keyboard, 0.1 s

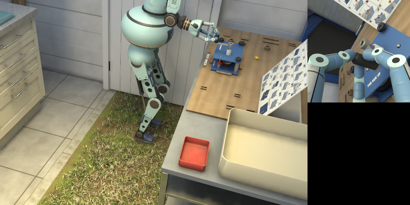R 384 732 1617, 94 17 -31, -16 98 6, 16, tips 0 -15 145, 13 8 146, -15 10 146. Base. Camera 1755, 5 59 80, 100 -8 0

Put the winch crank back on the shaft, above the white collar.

> f4 x15
